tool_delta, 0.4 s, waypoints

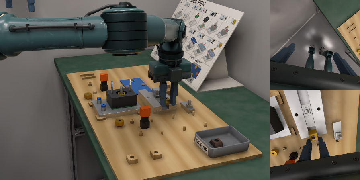R 101 433 915, 0 100 0, 94 0 34, 20. L -402 229 1250, 0 100 0, 82 0 -57, 110. Base. Camera 484, 1 40 92, 100 -1 0

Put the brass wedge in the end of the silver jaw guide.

R500500504500500500494 L500500500 B500500500
